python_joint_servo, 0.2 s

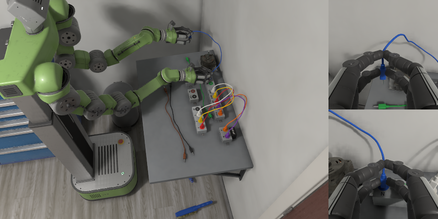R joints -32 31 5 55 -54 -36 164, 768 99 68, 97 7 -22, 8 -100 2, 0, tips 18 -3 146, 18 7 147, -18 11 146, -18 -11 146. L joints 10 -24 73 64 16 -45 98, 693 299 193, 95 13 -27, 13 -99 -1, 0, tips 18 5 148, 18 -6 147, -18 -11 145, -18 11 145. Torso joints 678. Base. Camera 440 -899 1246, 3 56 -82, 99 -14 -6
right.servo_j([-0.563, 0.544, 0.089, 0.957, -0.937, -0.629, 2.861])
right.gripper.move(0.000)
right.move_thumb(0.018, -0.003, 0.146)
right.move_index(0.018, 0.007, 0.147)
right.move_middle(-0.018, 0.011, 0.146)
right.move_ring(-0.018, -0.011, 0.146)
left.servo_j([0.180, -0.422, 1.278, 1.117, 0.272, -0.787, 1.703])
left.gripper.move(0.000)
left.move_thumb(0.018, 0.005, 0.148)
left.move_index(0.018, -0.006, 0.147)
left.move_middle(-0.018, -0.011, 0.145)
left.move_ring(-0.018, 0.011, 0.145)
torso.move(0.678)
base.move(0.000, 0.000, 0.000)

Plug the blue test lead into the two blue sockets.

right.servo_j([-0.565, 0.531, 0.099, 0.970, -0.915, -0.638, 2.843])
right.move_thumb(0.018, 0.021, 0.132)
right.move_index(0.018, -0.029, 0.124)
right.move_middle(-0.018, -0.021, 0.127)
right.move_ring(-0.018, 0.021, 0.127)
left.servo_j([0.181, -0.430, 1.282, 1.125, 0.273, -0.788, 1.703])
left.move_thumb(0.018, -0.021, 0.132)
left.move_index(0.018, 0.029, 0.124)
left.move_middle(-0.018, 0.018, 0.129)
left.move_ring(-0.018, -0.018, 0.128)
